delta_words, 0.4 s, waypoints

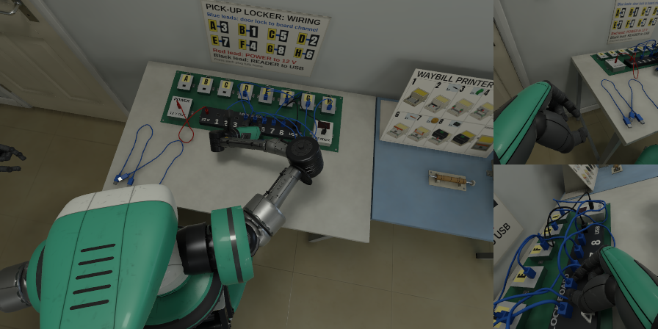R 31 1015 527, 16 58 80, 96 9 -25, 1, tips 14 36 124, 16 60 127, 7 45 62, -10 43 56, -22 42 51. L -723 845 291, 60 80 -9, -21 6 -98, 9, tips 15 -29 124, 15 -64 126, 7 -43 74, -10 -40 66, -21 -39 59. Base. Camera 1061, 0 95 32, 100 0 0

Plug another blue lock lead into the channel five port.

R right 1 up 4 near 3 tipaway 0 open 11t501490501i499506499m499499509r500497509l500499506 L right 0 open 1t500500500i501499500m500500500r500500500l501500500
